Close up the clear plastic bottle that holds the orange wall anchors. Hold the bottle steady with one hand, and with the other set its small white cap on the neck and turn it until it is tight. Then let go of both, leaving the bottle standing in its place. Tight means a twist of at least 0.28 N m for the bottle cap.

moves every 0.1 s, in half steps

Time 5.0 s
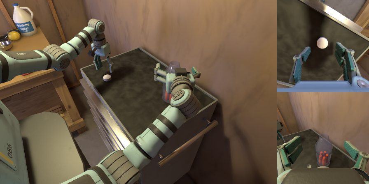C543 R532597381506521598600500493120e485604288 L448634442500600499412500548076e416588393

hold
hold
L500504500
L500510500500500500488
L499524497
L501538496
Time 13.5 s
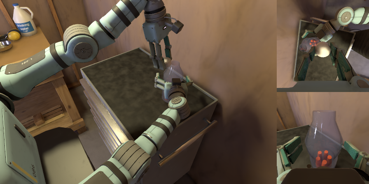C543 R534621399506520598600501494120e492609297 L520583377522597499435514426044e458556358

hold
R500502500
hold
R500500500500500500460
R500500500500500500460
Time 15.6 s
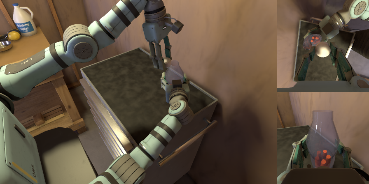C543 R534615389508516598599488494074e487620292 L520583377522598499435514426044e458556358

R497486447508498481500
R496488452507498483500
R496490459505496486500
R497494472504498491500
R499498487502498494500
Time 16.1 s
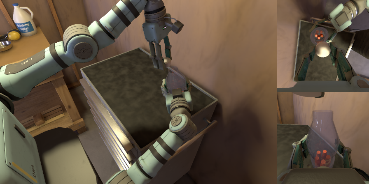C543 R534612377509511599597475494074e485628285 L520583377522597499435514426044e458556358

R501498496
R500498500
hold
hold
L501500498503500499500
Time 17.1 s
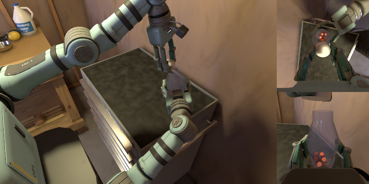C543 R534612376508510599596474495074e485628285 L524585374524597505435520427044e460557354

L516508491505500496500
L509510497502500497500
L506512499
L504514501
L503510499
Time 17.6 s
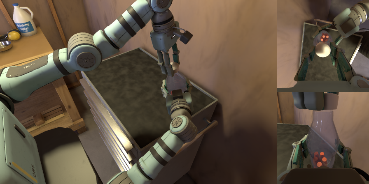C543 R534612376508511599596474495075e485629285 L527587373526596508436524427044e461560353

L501508498502502501500
L500506500504514501500
L500506500506528502500
L501506498508532503500
L502506497508534503500
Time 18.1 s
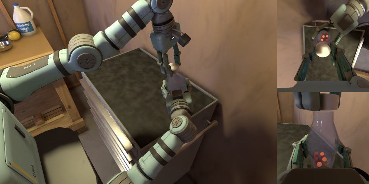C543 R534612376508511599596474495074e485629285 L527587373526596509425526440044e461561353

L502506497514558505500
L501506498520584506500
L500506500523596508500
L500506500523596508500
L500506500526596508500
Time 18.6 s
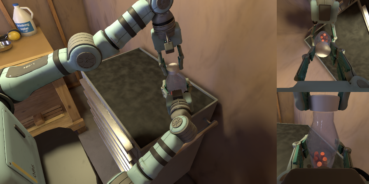C543 R534612376508511599596473495074e485629285 L527587373526596508404526509044e461560353

L500504500526598508500
L500506500526598508500
L500506500524598507500
L500504500526598508500
L500504500526596508500
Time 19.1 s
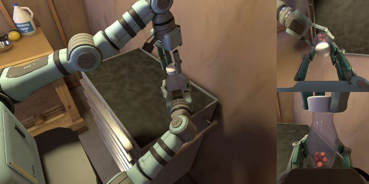C543 R534612376508510599596473495075e485629285 L527588373526596508449507586044e461560353

L500504500524596507500
L500504500524598507500
L500504500524596507500
L501504498526600508500
L501504498526598508500
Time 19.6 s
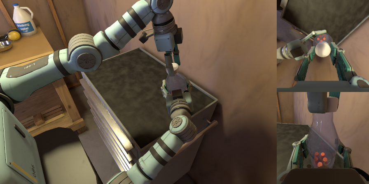C543 R534612376508511599596473495075e485629285 L527588373526596508535482592044e461561352

L500504500526598508500
L500504500526598508500
L500504500523596508500
L500504500523598508500
L500502500524598507500
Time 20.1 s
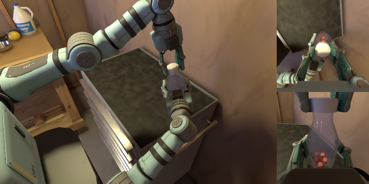C543 R534612376508511599596474495074e485628285 L528588373526596508593473524044e461560352

L498502499526600508500
L500502500526596508500
L500502500522584507500
L500502500518570505500
L498502499514558505500
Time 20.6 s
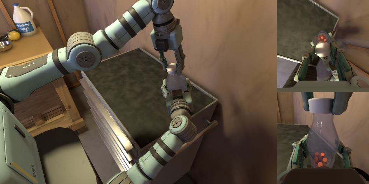C543 R534612376509510599596474494074e485629285 L528588373526596508582482445044e461560353

L498502499512546503500
L500502500511536502500
L500502500508528503500
L500502500503518502500
hold
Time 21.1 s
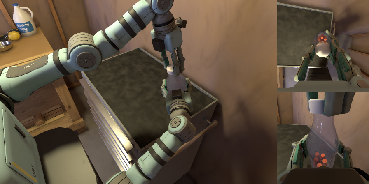C543 R534612376510510599596474493075e484629285 L528588373526596507564488424044e461560353

hold
L498500499503504499540
L498500499503504499540
L500500500502502501537
hold
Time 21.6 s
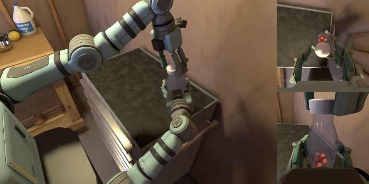C543 R534612376508510599596474495075e485628285 L528588373526596508562489423082e461561353

hold
hold
hold
L498496499
L498488499
L494470498499500497500
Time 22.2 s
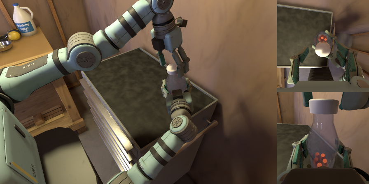C543 R534612376508510599596474495075e485628285 L528587373526596508562489422085e461559352

L489454498501500496500
R499500502 L488438497500500493500
R500500507501502503500 L488432497501500491500
R501502520497502508500 L488434497501500491500
R501506534497500512500 L488444497502500494500
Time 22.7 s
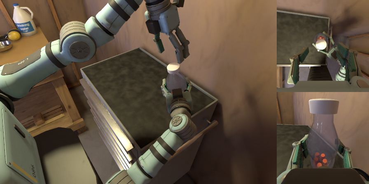C543 R534612379508511599597476494075e485627286 L525571372533594509561486422085e458551352

R501510544494502515500 L492464497501500496500
R502512550493502517500 L496484499
R502512554493502517500
R503510553495502518500 L500498500
R501512549493502517500
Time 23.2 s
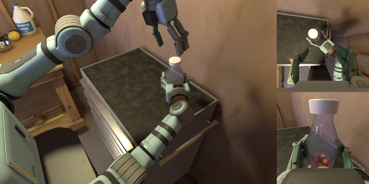C543 R535615393506516599600492495075e489617294 L524566372535593509561485422085e457548352

R498512542494502515500
R499516530495502511500
R500520514496502507500 L498500499
R501520506
R501516503
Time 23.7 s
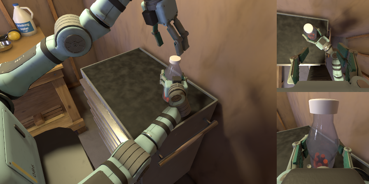C543 R534620400506520598600500494075e492608297 L524566371535593509561485422085e457548352

R500510500
hold
hold
R500502500499500502540
R500502500499500502540
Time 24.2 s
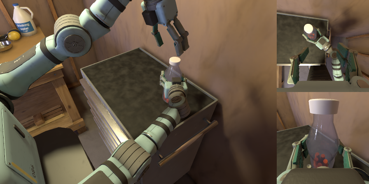C543 R534621400506520598600500494075e492608297 L523566371535593509561485422085e457548352

R500502500500500500540
R500500500500500500535
hold
hold
R499498497
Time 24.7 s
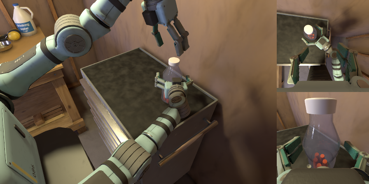C543 R534621400506520598600500494120e492608297 L524566371535593509561485422085e457548352

R499498494
R498494484
R498490467503500499500
R499484451
R499482437
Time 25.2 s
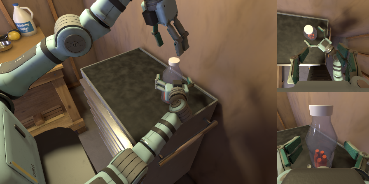C543 R534619393506520598600500493120e489617294 L524567372534593509561485422085e457548352

R498480431502498501500
R495480429
R494480431
R491482438
R493486454
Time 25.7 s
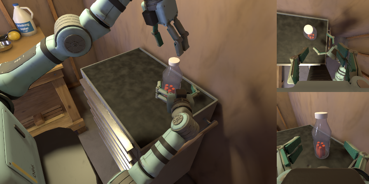C543 R533614374506519598600501493120e486628285 L524566371534593509561485422085e457548352

R495490472
R495494489
R497498498500498500500
R500500500
hold
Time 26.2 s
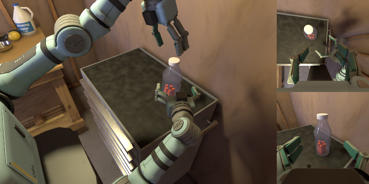C543 R532612370505519598600501494120e486630282 L524566371535593509561485422085e457548352

hold
hold
hold
hold
hold
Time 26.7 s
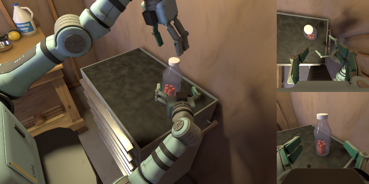C543 R532612370505519598600501494120e486630282 L524566371535593509561485422085e457548352

hold
hold
hold
hold
hold
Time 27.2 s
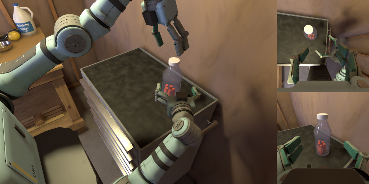C543 R532612370505519598600501494120e487630282 L524566371535593509561485422085e457548352

done
